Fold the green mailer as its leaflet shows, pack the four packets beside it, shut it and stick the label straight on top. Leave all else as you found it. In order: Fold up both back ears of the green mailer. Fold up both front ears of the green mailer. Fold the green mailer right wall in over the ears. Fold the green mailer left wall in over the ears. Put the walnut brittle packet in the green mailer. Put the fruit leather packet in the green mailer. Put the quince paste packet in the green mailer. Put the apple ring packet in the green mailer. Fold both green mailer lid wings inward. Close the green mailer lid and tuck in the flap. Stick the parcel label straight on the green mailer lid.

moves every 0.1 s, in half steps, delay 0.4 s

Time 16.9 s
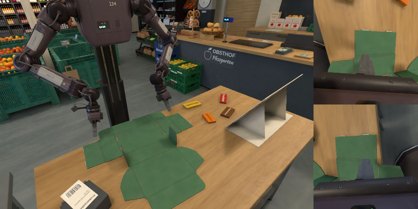C531 R411643422497591459449534579000e333552460 L513643476535591479537466413000e521555565

hold
hold
hold
R502512505 L496512500
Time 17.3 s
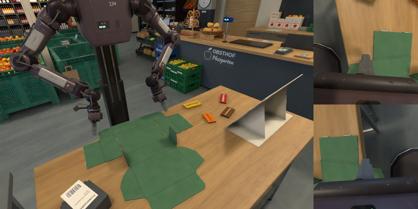C531 R406649431495591458448533579000e333550458 L509649485537591481536467413000e524553564

R504522506 L492524499
R505520504 L493522497
R507514503 L493514497
R510506506497500503500 L487506495501500496500
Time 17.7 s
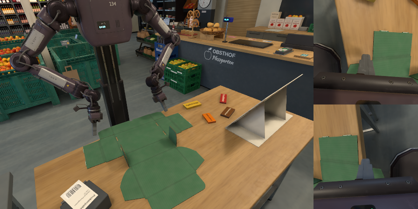C531 R406649430495591459448533579000e333550458 L509649485537591481536467413000e524553564

R513500510495500507500 L483500493503500493500
R510498508
L491500496
L490500498499502502500
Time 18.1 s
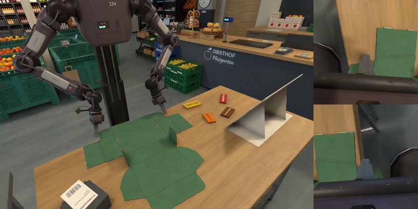C531 R407654431495591459448533579000e336553458 L507654484537591481536467413000e522555562

hold
R507498505
R507494505 L490496498
R507490505500500500500 L490492498499502502500
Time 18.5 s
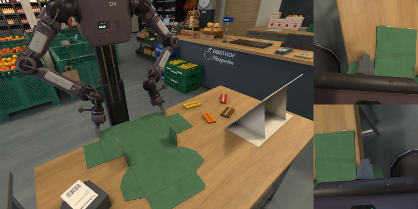C531 R408654432491590457447533578000e338554457 L506654484541589483535467412000e522556559

R508484507499500502500 L491486496501502498500
R508480507499498504500 L493480497501500496500
R505476504495498507500 L494476500503500493500
R505474504494500509500 L494474500506500491500
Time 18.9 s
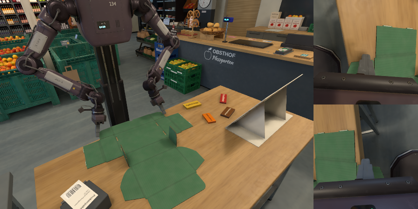C531 R408654432491590457447533578000e338554457 L506654484541589483535467412000e522556558

R507476505494500509500 L493476497506500491500
R504478506494500509500 L494478498503500493500
R488484497500500500500 L508484507500500500500
R475496488507500488500 L524496516494500510500
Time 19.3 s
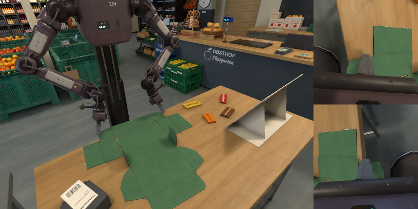C531 R410650433488588455446532577000e340554454 L504650483544588484533467412000e523556556

R468524487510500480500e446494556 L527524519490500520500
R474546490511500478500 L522546515487500521500
R488542497509500482500 L510542508489500517500e477504536
R504524501508500486500 L499524497492500514500e483506521
